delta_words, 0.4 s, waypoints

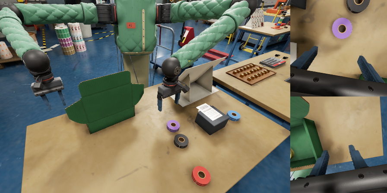R -409 452 503, 9 98 -15, -86 0 -51, 50. L 129 494 556, 4 100 -7, -86 0 -52, 99. Base. Camera 611, 1 62 79, 100 -1 0

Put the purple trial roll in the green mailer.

R right 0 L right 29 down 14 near 52 tipaway 1 B500500500
